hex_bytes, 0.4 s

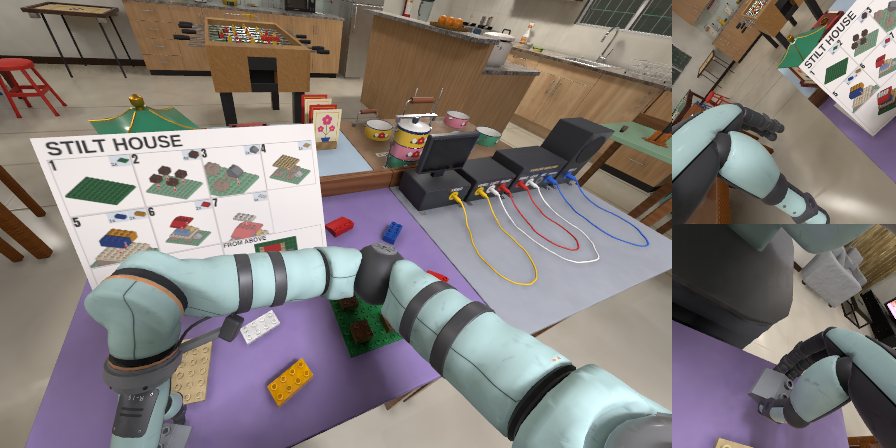R -162 421 32, 0 100 0, -8 0 -100, 26, tips 12 19 104, 17 58 105, 3 59 105. L -405 90 34, 0 100 0, 34 0 -94, 81, tips 13 10 103, 18 -89 104, 3 -90 105. Base. Head -21 29. Camera 1244, 7 69 72, 99 -10 0

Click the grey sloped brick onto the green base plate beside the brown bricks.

B0C5B368D8087F2716DBE8008008008008008008008008008048007FF800800800000800800800800800800800800800800800800800800
